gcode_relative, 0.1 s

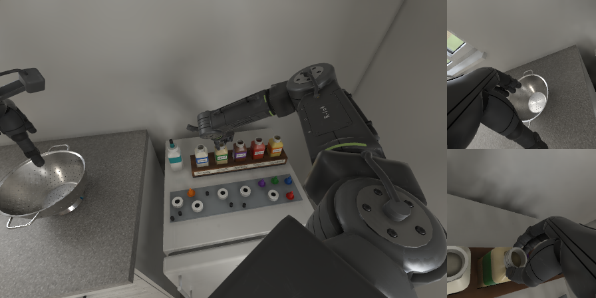R 526 -411 130, 0 0 -100, 35 -93 0, 24, tips 13 20 104, 20 57 105, 5 56 105, -8 36 47, -18 35 43. L 510 32 447, 0 0 -100, -100 0 0, 81, tips 13 10 103, 18 -89 104, 3 -90 105, -11 -90 102, -24 -88 86. Base. Head -42 47. Camera 114 -54 692, 51 -45 -73, -67 -75 0

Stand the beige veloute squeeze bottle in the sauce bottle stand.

T1 G91 G1 X0.0 Y0.0 Z1.6 A0.0 B0.0 C0.0 S25.3
T1 M100 (thumb) 0.0 -3.3 0.5
T1 M100 (index) 0.0 1.6 0.6
T1 M100 (middle) 0.0 1.5 0.5
